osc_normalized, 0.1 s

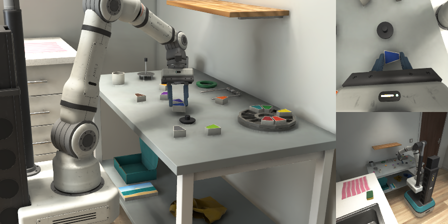R 452 107 42, -13 -43 -89, -96 26 1, 43. Base. Camera -192 -1280 498, 38 87 -31, 92 -40 1

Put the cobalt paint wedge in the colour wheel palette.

[0.057, -0.029, 0.006, 0.001, 0.013, -0.223, 0.33, 0.000, 0.000, 0.000]
